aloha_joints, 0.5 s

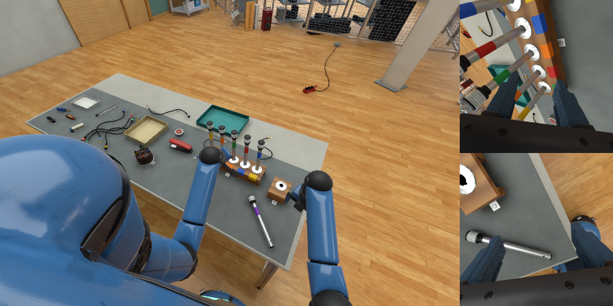R joints -25 23 85 0 -102 -140, 544 -1 159, 8 5 -100, -26 -96 -7, 94. L joints 17 5 109 2 -77 50, 573 360 206, 60 15 -79, -75 44 -49, 50. Torso joints 797. Base. Camera 97 41 899, 56 35 -75, 52 -85 0
[0.297, 0.096, 1.908, 0.030, -1.338, 0.864, 0.53, -0.431, 0.402, 1.480, 0.007, -1.785, -2.440, 1.00, 0.797, 0.000, 0.000, 0.000]

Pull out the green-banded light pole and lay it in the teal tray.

[0.258, 0.119, 1.791, 0.007, -1.065, 0.161, 0.53, -0.431, 0.402, 1.479, 0.007, -1.785, -2.440, 1.00, 0.797, 0.000, 0.000, 0.000]
